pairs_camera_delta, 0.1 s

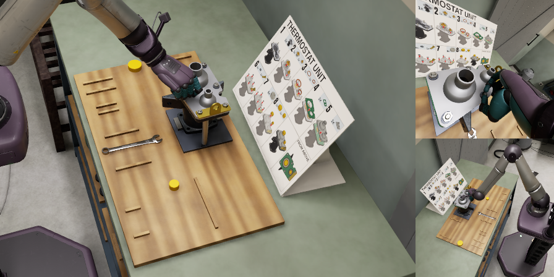R -58 -117 1595, 12 59 80, 86 34 -38, 1, tips 16 35 106, 18 59 108, 7 44 64, -10 43 57, -21 41 52. Base. Camera 2104, 5 -66 -75

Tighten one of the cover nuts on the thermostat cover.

position x=+0 y=+0 z=+1 rotation rx=+0.3 ry=-0.2 rz=-0.8 grip=-1 thumb thumb_x=+1 thumb_y=+3 thumb_z=-2 index index_x=+1 index_y=-3 index_z=-2 middle middle_x=+0 middle_y=+0 middle_z=+0 ring ring_x=-1 ring_y=+0 ring_z=+0 little little_x=+0 little_y=+0 little_z=+0 | base forward=+0 left=+0 turn_left=+0.0
